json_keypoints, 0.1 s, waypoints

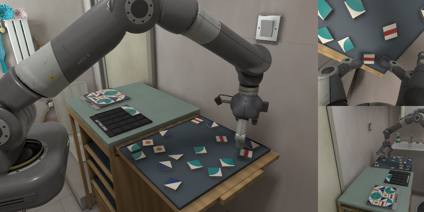R 736 47 892, 2 3 -100, 65 76 3, 41, tips 0 -34 158, 30 125 157, 0 31 160, -30 122 159. Base. Camera 285 -550 1341, 23 88 -41, 96 -27 -3
{"arm": {"points": [734.4, 44.0, 1011.8, 716.2, 24.3, 890.9, 756.2, 70.6, 892.8], "thumb": [0.0, -33.6, 158.0], "index": [30.3, 124.5, 156.9], "middle": [0.0, 30.9, 160.3], "ring": [-30.3, 122.2, 159.2]}, "base": [0.0, 0.0, 0.000]}

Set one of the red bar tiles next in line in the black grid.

{"arm": {"points": [741.9, 33.2, 997.4, 724.1, 13.8, 876.5, 764.2, 58.9, 878.4], "thumb": [0.0, -33.5, 158.0], "index": [30.3, 124.0, 157.4], "middle": [0.0, 31.0, 160.2], "ring": [-30.3, 125.5, 156.0]}, "base": [0.1, 0.0, 0.000]}
